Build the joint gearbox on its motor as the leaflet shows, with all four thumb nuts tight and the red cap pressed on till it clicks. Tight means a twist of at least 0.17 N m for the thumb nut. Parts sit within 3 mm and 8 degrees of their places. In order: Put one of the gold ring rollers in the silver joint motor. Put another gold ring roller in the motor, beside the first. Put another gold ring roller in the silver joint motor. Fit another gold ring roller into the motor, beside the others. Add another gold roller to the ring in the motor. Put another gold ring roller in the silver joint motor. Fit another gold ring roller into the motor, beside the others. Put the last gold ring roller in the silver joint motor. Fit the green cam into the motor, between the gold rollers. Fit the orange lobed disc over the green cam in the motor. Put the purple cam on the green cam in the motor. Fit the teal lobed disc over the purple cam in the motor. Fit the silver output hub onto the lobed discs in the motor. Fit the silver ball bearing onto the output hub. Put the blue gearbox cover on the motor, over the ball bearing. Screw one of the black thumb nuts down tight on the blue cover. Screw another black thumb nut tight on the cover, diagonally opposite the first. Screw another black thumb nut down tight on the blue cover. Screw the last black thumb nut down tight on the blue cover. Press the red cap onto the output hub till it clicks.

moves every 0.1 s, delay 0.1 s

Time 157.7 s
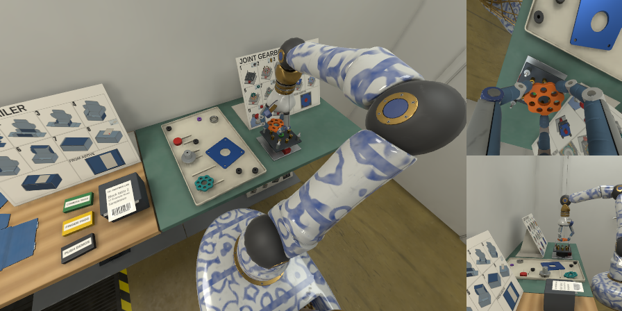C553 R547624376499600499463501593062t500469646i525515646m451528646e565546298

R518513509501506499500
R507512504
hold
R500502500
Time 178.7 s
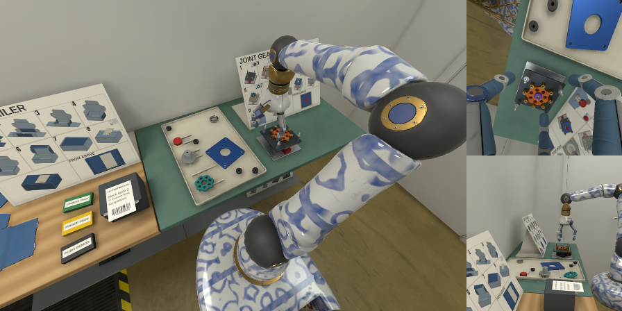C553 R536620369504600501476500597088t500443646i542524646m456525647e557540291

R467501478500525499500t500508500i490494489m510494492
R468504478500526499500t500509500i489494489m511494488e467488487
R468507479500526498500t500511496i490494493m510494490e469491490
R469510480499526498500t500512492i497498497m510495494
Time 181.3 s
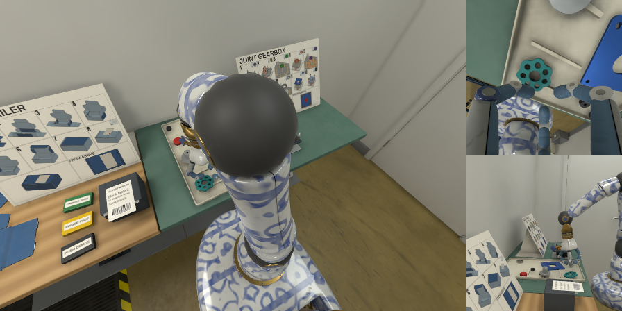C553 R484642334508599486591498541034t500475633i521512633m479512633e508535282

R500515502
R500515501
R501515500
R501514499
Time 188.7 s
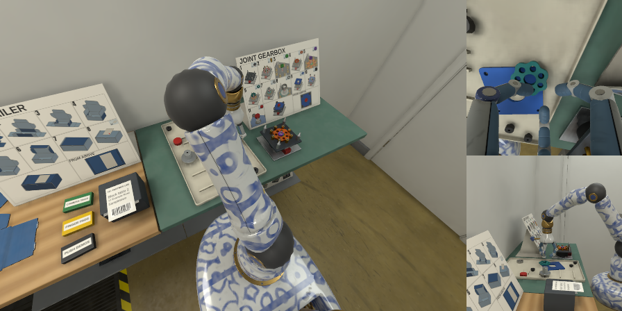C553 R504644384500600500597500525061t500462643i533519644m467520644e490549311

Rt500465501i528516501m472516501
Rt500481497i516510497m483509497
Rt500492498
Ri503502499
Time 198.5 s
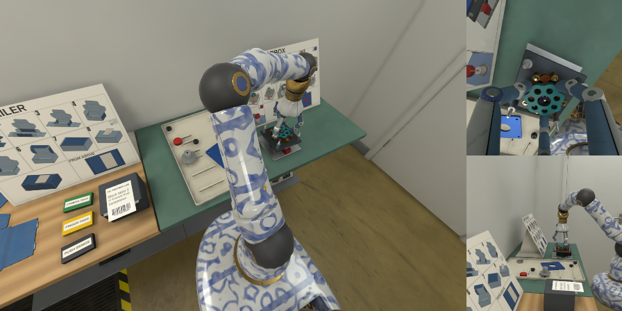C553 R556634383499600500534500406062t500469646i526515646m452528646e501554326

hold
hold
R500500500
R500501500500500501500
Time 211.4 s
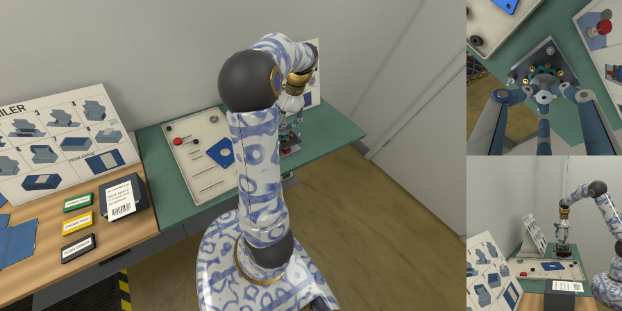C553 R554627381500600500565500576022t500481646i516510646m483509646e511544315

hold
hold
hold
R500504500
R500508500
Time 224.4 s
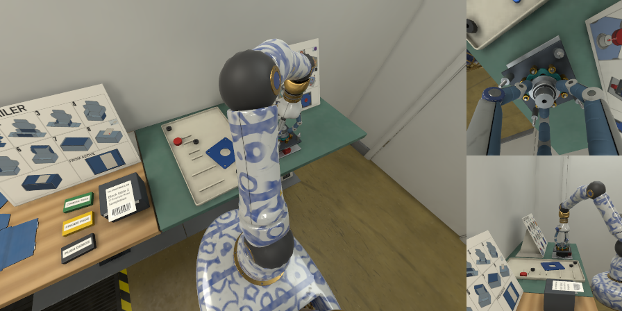C553 R554633381500600500552499586046t500469647i527515647m474515647e511545317

R500498500i499500500
R500493500
R500488500
R500486500
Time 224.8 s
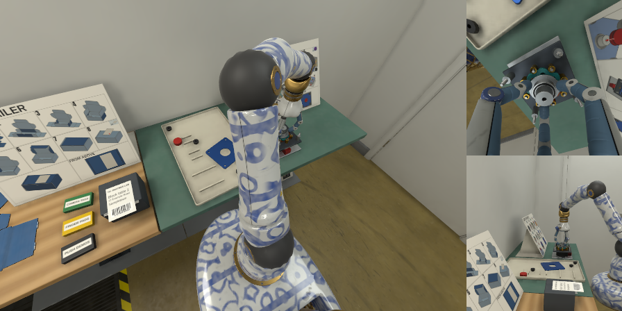C553 R554631381500600501552499586046t500469647i527515647m473516647e511544316

R500487500
R500487500
R500489500m500499500
hold
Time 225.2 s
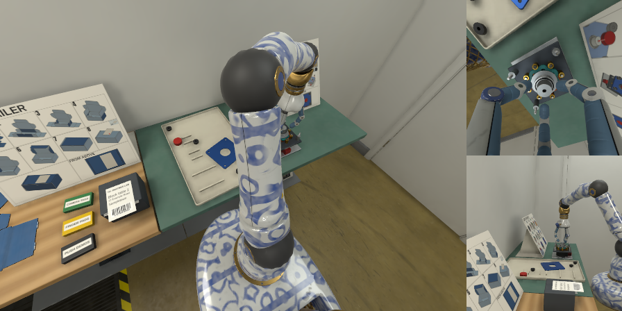C553 R554625381500600501552499585046t500469647i527515647m473516647e512543314

R501499500
hold
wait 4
Rt500498501i502502501m498502501
Rt500486503i513508503m488508503
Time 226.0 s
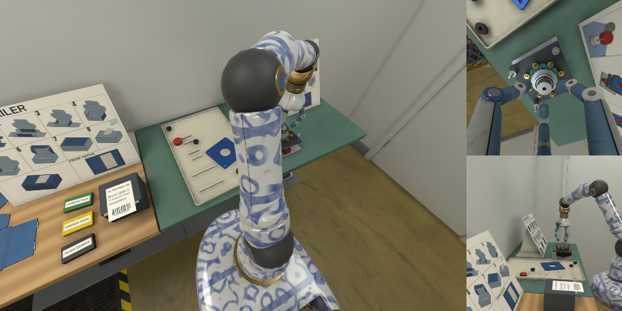C553 R554625381500600500552500586047t500468647i527516647m473515647e512543314

Rt500468504i529516504m472517504
Rt500460500i538521499m463521499
Rt500467497i532518496m468518496
Rt500480495
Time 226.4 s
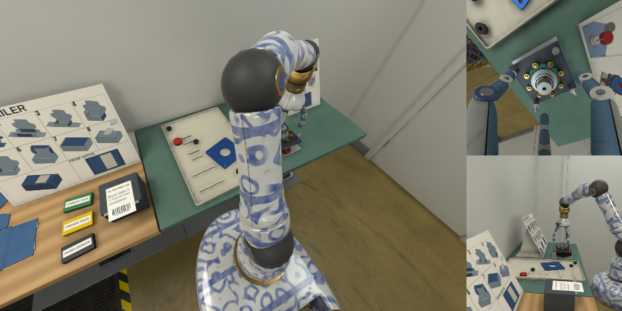C553 R554625381500600500552500586119t500432650i559533650m442534650e512543314

Rt500489497
hold
hold
Rt500501500
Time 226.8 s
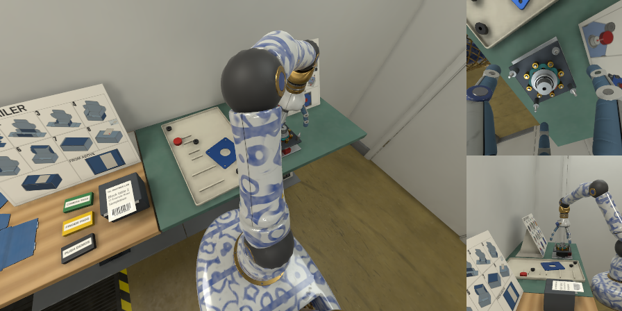C553 R554625381500600500552500586142t500416646i571541647m429541647e512543314

R499497500500499500500t500508500i495498500m505497500
R498492500500496500500t500513500i490495500m509495500
R491488498500490500500t500512500i490494500m510494500
R480486496500483500500t500509500i491494500m509495500
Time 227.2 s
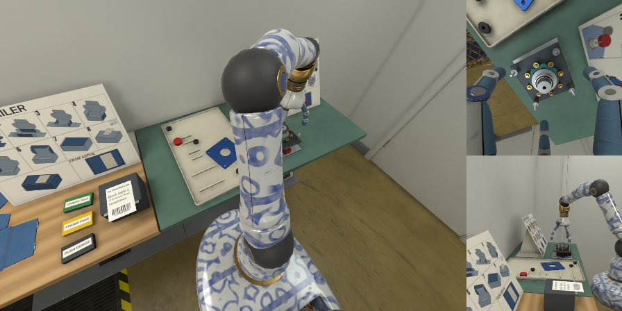C553 R552622380500600500545499589127t500429647i562536647m438536647e512542312

R469488495499476500500t500506500i491494500m509495500
R459494493499469500500t500505500i490495500m509495500
R453499492498465501500t500505500i491495500m509495500
R451500491498462501500t500506500i490495500m509495500
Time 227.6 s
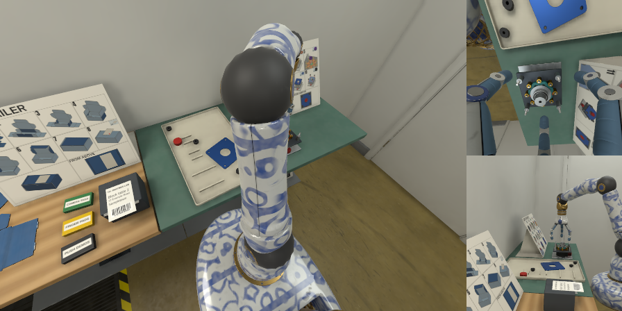C553 R536619378500600499503501600105t500437647i551529647m449530647e513538303

R452503492499460500500t500507500i490494500m509495500
R454506492499459500500t500508500i490494500m509494500
R456511492498459500500t500508500i490494496m509494498e493500494
R458517492499459500500t500508499i491495492m510494493e490502497
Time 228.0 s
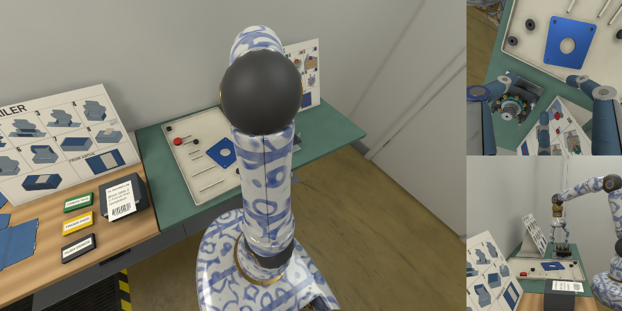C553 R515622374502600498444503582081t500446647i539522646m459523647e512537298

R459521492499459500500t500508499i496498495m504498497e490502500
R459524492499460500500t500509498i498499496m504498495
R459526493499463500500t500511493
R461526493500467500500t500508500i491495497m510494495
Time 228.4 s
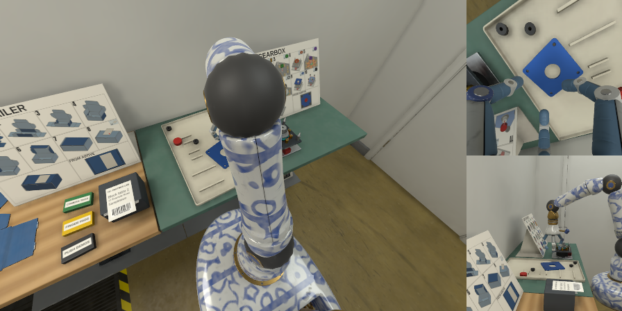C553 R497632371504600499407505536063t500458644i533519640m467519641e507538298

R467525494500472500500t500502499i499500500m501500499
R477524496500479500500t500503498i498499500m502499500
R486520498500485500500t500511494i491494496m509495496
R493514498501492501500t500499498i503501500m497501500
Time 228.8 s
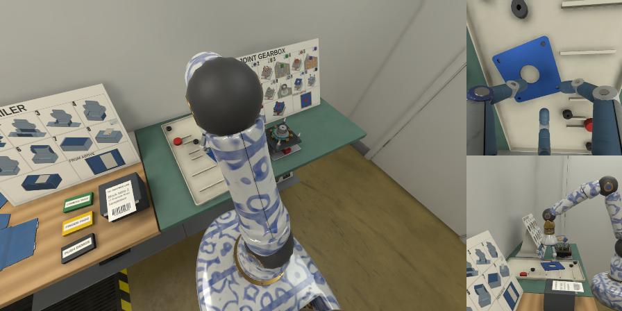C553 R486642369506600500400506502050t500465641i528516638m472516638e501540301

R497509499500496501500t500497499m495503501
hold
Ri503502501
hold
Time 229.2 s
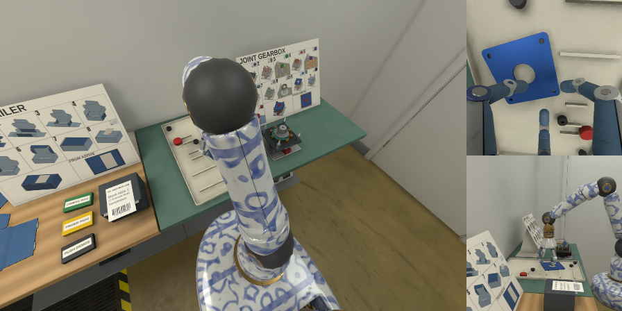C553 R485645369505600500400505498059t500462640i532518639m468519639e501541302

hold
hold
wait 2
R499504500
R498508500
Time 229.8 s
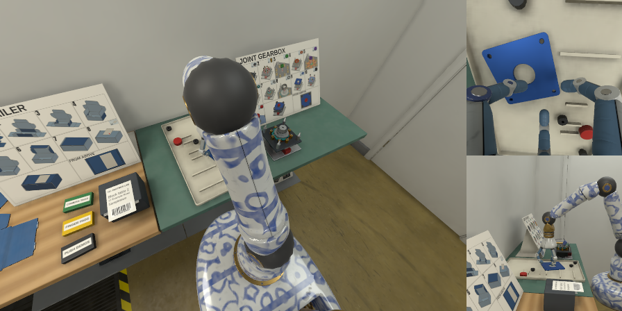C553 R485645369505600500400505498060t500462640i533519639m467519639e500541302

R498510500
R500510500
R500510500
R500510500
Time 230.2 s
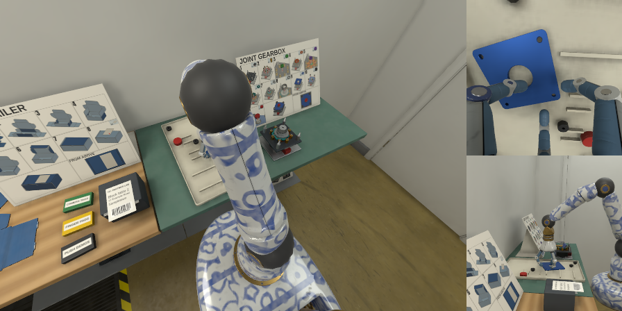C553 R485650369505600500400505498060t500462640i533519639m467519639e499542304

R500508499
R500506499
R500506500
R500506500
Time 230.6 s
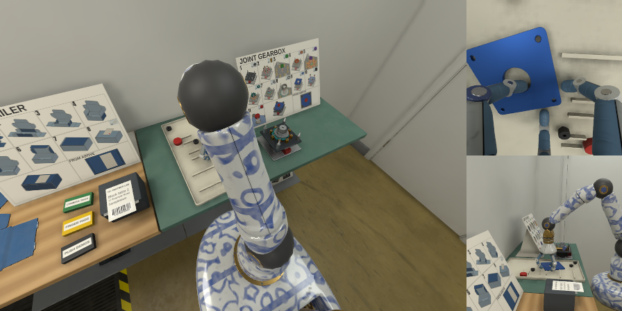C553 R485653369505600500400505498059t500462640i533519639m467519639e498543306

R501507500
R501506500
Ri500501502
Rm499501502
Rt500502498i496499497m503498497
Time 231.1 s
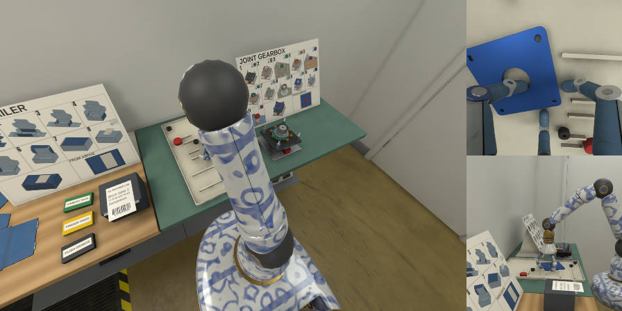C553 R485653369504600501400504498059t500462640i533518638m467519638e498543306

Rt500506494i495497495m505497495
Rt500505494i494497495
Ri495497498m505497498
Rt500501500i499500500m501500500
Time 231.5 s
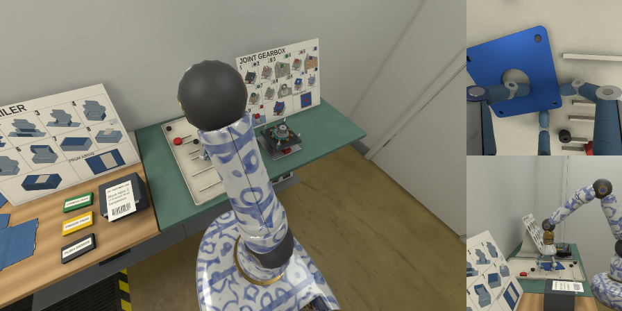C553 R485654369505600500400505498049t500467634i528516633m472516633e498543306

Rt500500504i495497499m505497499
hold
Rt500502500i495497497m506497497
Rt500503499
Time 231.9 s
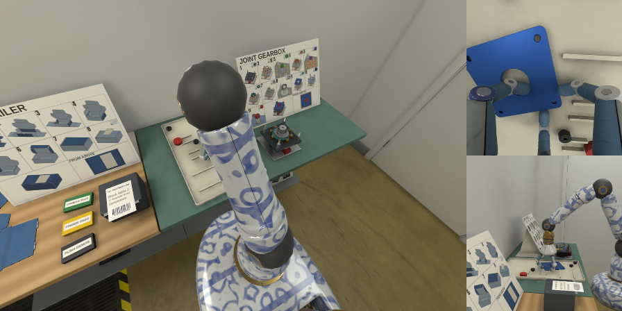C553 R485654369505600500400505498048t500467636i527516633m473515633e497543306

hold
R500501500
Rm504497498
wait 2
R500500500
R500499500499500501500
R501497501498500503500
R501495501497500504500
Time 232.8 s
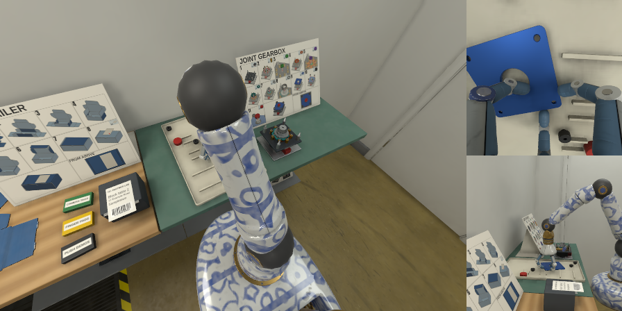C553 R485653369503600499400503498048t500467636i527516632m473515633e498543306

R501494501495500505500t500505498i496496498m505496498
R501493501494500506500t500505496i494496498m507496497
R502491502493500507500t500504496i494497498m506497498
R502490502492500508500t500506496i491496498m509496498
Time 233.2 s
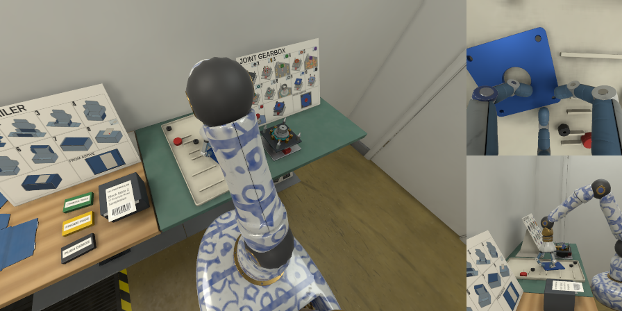C553 R485651369496600492400496498035t500472633i521512630m479511630e500543308

R502491503492500508500t500503500i501501503m499501503
R502495502495500505500t500504501i499499503m501500503
R501499500498500502500t500503502i499499503m501499503
Rt500504501i497498501m503498501
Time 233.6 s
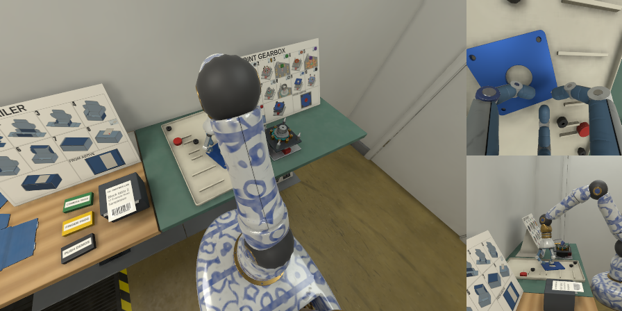C553 R486648370488598483401487499028t500477632i518510632m482511632e503544312

Rt500505500i496498500m504498500
Rt500505500i496498500m504498500
Rt500504500i496498500m504498500
Rt500504500i496497500m504497500
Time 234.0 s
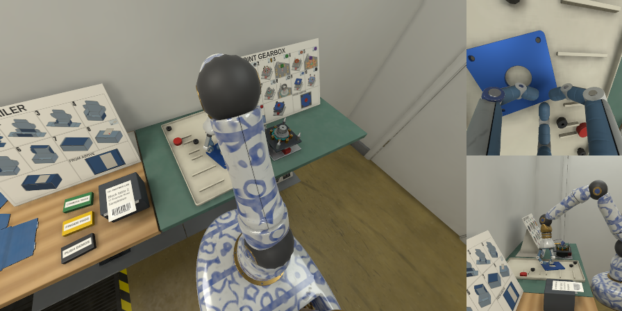C553 R486648370487598483401487499016t500483633i513508633m487508633e503544312

Rt500504500i496497500m504497500
Rt500494500i507504500m493504500
Rt500487500i513508500m487508500
Rt500482501i517510501m483510501
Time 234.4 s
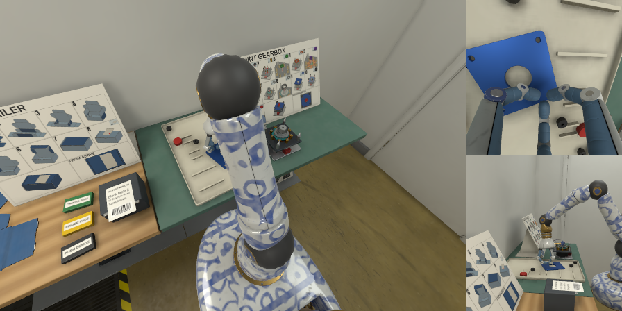C553 R486648370487598483401487499017t500482633i514508633m486508633e503544312

Rt500485506i516510507m484510507
Rt500490506
Rt500495504
Ri502501501m498501501
